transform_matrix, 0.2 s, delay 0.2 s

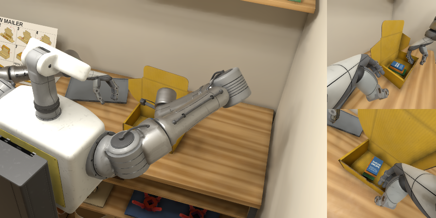R 544 -77 886, -36 2 -93, 92 16 -35, 34, tips 14 25 134, 25 75 135, 6 76 135, -11 75 131. L 563 184 943, -26 -51 -82, -91 41 3, 43, tips 14 -21 134, 25 -80 135, 7 -80 135, -11 -81 132. Base. Camera -522 -645 2111, 66 34 -67, 50 -86 6
right matrix: -0.138 0.922 -0.363 0.544 0.987 0.158 0.025 -0.077 0.080 -0.354 -0.932 0.886; gripper: 0.034; thumb: 0.014 0.025 0.134; index: 0.025 0.075 0.135; middle: 0.006 0.076 0.135; ring: -0.011 0.075 0.131
left matrix: -0.317 -0.912 -0.258 0.563 -0.755 0.408 -0.513 0.184 0.573 0.032 -0.819 0.943; gripper: 0.043; thumb: 0.014 -0.021 0.134; index: 0.025 -0.080 0.135; middle: 0.007 -0.080 0.135; ring: -0.011 -0.081 0.132
base: 0.000 0.000 0.000

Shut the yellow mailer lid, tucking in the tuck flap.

right matrix: -0.138 0.921 -0.363 0.546 0.987 0.158 0.026 -0.077 0.081 -0.355 -0.931 0.831; gripper: 0.023; thumb: 0.015 0.030 0.133; index: 0.025 0.072 0.135; middle: 0.006 0.073 0.135; ring: -0.011 0.073 0.131
left matrix: -0.318 -0.912 -0.259 0.563 -0.755 0.408 -0.513 0.184 0.573 0.033 -0.819 0.943; index: 0.025 -0.080 0.136; middle: 0.007 -0.081 0.135; ring: -0.011 -0.082 0.131
